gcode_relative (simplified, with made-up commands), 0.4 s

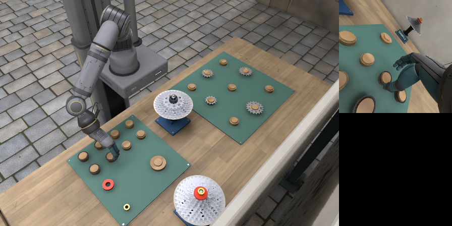R 394 -336 50, 1 0 -100, 100 8 1, 51, tips 13 7 105, 18 71 106, 3 71 105. Base. Camera 915 -550 892, -45 46 -77, 70 71 1

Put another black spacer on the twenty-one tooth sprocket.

G91 G1 X-1.0 Y0.7 Z-9.2 A0.0 B0.0 C0.0 S50.9
